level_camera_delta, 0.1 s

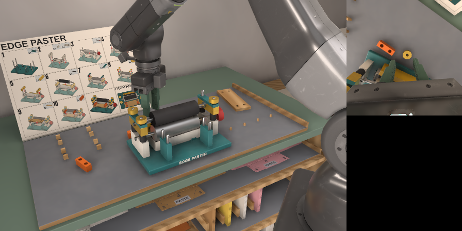R -79 416 811, 0 100 0, 47 0 88, 40. Base. Camera 1319, -2 48 88, 100 4 0

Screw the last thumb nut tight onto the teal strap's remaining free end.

R503517507500474500500
